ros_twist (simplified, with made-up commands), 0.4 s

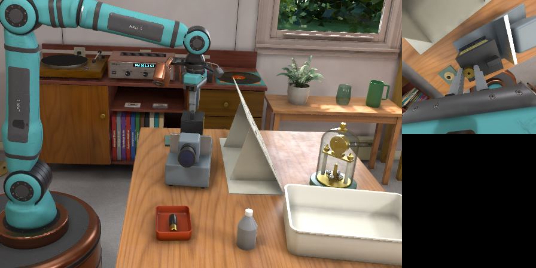R 609 191 200, 0 0 -100, 3 -100 0, 23. Camera 1094 -1246 725, -28 88 -38, 95 32 5

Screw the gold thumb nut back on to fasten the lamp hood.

twist: {linear: {x: 0.000, y: 0.000, z: -0.001}, angular: {x: 0.01, y: -0.02, z: -2.03}}
gripper: {position: 0.016}
